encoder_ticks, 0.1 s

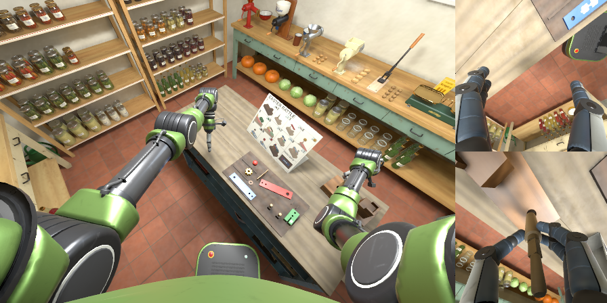R joints 38 22 71 -31 -68 -125, 499 -608 158, 0 2 -100, -5 100 2, 16, tips 0 -16 144, 12 17 146, -12 17 146. L joints -8 61 13 6 -114 9, 671 124 233, 0 0 -100, -100 0 0, 126, tips 0 75 145, 12 -74 147, -12 -74 147. Torso joints 816. Base. Camera 106 2 988, 54 3 -84, 6 -100 0
2479,2299,2855,1699,1276,621,16,0,-16,144,12,17,146,-12,17,146,1954,2742,2196,2113,756,2146,126,0,75,145,12,-74,147,-12,-74,147,816,0,0,2048

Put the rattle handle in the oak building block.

2482,2301,2846,1704,1278,619,1,0,0,138,12,3,141,-12,2,141,1954,2745,2188,2113,760,2146,126,0,75,145,12,-74,147,-12,-74,147,816,0,0,2048
